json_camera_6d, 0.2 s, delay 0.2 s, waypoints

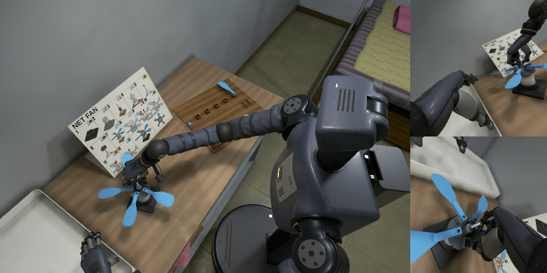R -284 186 1044, -10 53 84, -94 23 -26, 2, tips 17 35 106, 20 58 104, 6 45 63, -10 43 56, -22 42 51. L -335 375 861, -14 0 99, 58 81 8, 96, tips 15 12 123, 21 -106 124, 4 -106 125, -13 -107 122, -28 -104 102. Base. Camera 1088, 5 -57 -82
{"right": {"position": [-0.284, 0.186, 1.044], "rotation": [0.335, 0.816, -0.471, -0.937, 0.234, -0.259], "gripper": 0.002, "thumb": [0.017, 0.035, 0.106], "index": [0.020, 0.058, 0.104], "middle": [0.006, 0.045, 0.063], "ring": [-0.010, 0.043, 0.056], "little": [-0.022, 0.042, 0.051]}, "left": {"position": [-0.335, 0.375, 0.861], "rotation": [0.805, -0.581, 0.120, 0.575, 0.814, 0.080], "gripper": 0.096, "thumb": [0.015, 0.012, 0.123], "index": [0.021, -0.106, 0.124], "middle": [0.004, -0.106, 0.125], "ring": [-0.013, -0.107, 0.122], "little": [-0.028, -0.104, 0.102]}, "base": [0.000, 0.000, 0.000]}

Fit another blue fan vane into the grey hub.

{"right": {"position": [-0.285, 0.188, 1.052], "rotation": [0.330, 0.821, -0.466, -0.939, 0.236, -0.250], "gripper": 0.000, "thumb": [0.020, 0.055, 0.094], "index": [0.021, 0.044, 0.099], "middle": [0.006, 0.045, 0.063], "ring": [-0.010, 0.042, 0.056], "little": [-0.021, 0.041, 0.051]}, "left": {"position": [-0.337, 0.375, 0.862], "rotation": [0.797, -0.590, 0.129, 0.586, 0.807, 0.074], "gripper": 0.096, "thumb": [0.015, 0.012, 0.123], "index": [0.021, -0.106, 0.124], "middle": [0.004, -0.106, 0.125], "ring": [-0.013, -0.107, 0.122], "little": [-0.028, -0.104, 0.102]}, "base": [0.000, 0.000, 0.000]}
